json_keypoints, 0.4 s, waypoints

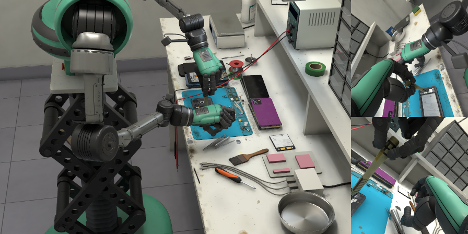R 399 -94 814, 62 1 -79, 79 2 62, 16, tips 17 25 106, 17 68 107, 6 44 74, -10 41 66, -21 39 60. L 347 10 893, 7 -1 -100, -32 95 -3, 5, tips 15 -38 124, 24 -57 125, 7 -58 124, -10 -43 56, -22 -42 51. Base. Camera 75 -1509 1888, 9 81 -58, 99 -12 -1
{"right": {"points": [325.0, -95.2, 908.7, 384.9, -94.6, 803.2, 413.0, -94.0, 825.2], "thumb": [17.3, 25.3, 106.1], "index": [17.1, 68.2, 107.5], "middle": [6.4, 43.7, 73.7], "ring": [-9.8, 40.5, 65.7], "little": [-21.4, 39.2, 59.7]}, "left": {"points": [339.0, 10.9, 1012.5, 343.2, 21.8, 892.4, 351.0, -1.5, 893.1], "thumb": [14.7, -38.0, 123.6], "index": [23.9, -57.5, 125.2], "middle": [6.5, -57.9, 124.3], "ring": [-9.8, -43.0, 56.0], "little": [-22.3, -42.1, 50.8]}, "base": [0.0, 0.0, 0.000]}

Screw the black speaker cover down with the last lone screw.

{"right": {"points": [324.3, -94.8, 909.5, 384.3, -94.1, 804.1, 412.3, -93.6, 826.0], "thumb": [17.4, 24.8, 106.7], "index": [17.3, 68.3, 107.9], "middle": [6.4, 43.6, 72.9], "ring": [-9.8, 40.6, 65.9], "little": [-21.3, 39.4, 59.5]}, "left": {"points": [339.2, 0.2, 1013.1, 338.8, 10.0, 893.1, 356.9, 1.5, 894.0], "thumb": [15.9, -48.8, 119.8], "index": [22.1, -51.6, 122.9], "middle": [6.3, -52.5, 122.0], "ring": [-9.9, -43.1, 56.9], "little": [-21.2, -41.4, 51.1]}, "base": [-0.1, 0.1, 0.000]}
